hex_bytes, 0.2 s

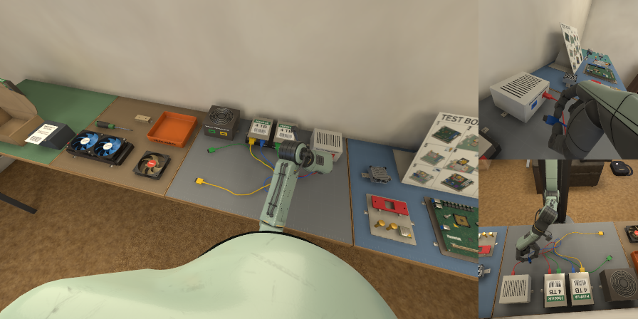R 312 681 481, 9 91 41, 99 -3 -15, 2, tips 23 40 129, 31 67 131, 8 54 76, -13 52 68. Base. Head 23 54. Camera 743, 0 81 59, 100 0 0

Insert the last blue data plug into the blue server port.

83E92394F789815914FFF800800800800800800800800800800800800800800800800800
